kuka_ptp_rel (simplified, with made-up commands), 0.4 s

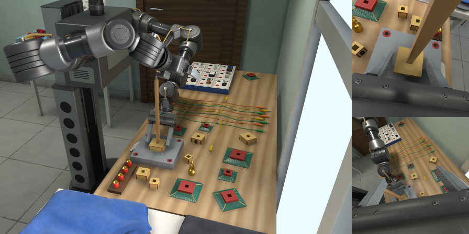R joints 138 69 -119 104 -44 47 -101, 506 -326 383, 23 79 -57, 96 -28 0, 110. L joints 87 -13 -115 88 -18 -10 -84, 407 -275 57, 0 -74 -67, -100 -1 0, 72. Torso joints 652. Base. Camera 744 -1225 762, -23 83 -51, 96 27 1

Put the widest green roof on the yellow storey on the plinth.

R: PTP_REL {A1 -8.17, A2 -0.08, A3 0.73, A4 6.61, A5 8.13, A6 -19.80, A7 10.30}
R: GRIP(71.0)
L: PTP_REL {A1 6.51, A2 9.23, A3 1.24, A4 8.55, A5 -0.14, A6 5.71, A7 -1.32}
SET_torso({t1 -1.1})
